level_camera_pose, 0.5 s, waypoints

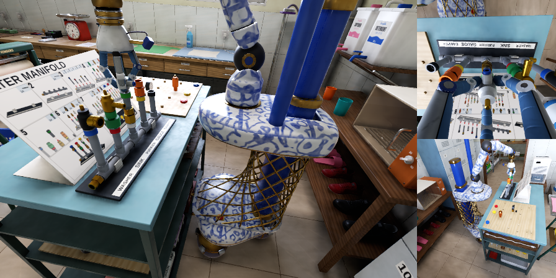R -231 203 537, 0 100 1, -64 1 -76, 23, tips 0 -18 145, 18 11 144, -17 11 145. Base. Camera 1235, 3 58 82, 100 -6 0
R442551384500600501436501424023t500500500i500500500m500500500 B500500500

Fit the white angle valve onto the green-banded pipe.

R442553384490599503436496423027t500533477i460476464m539476463
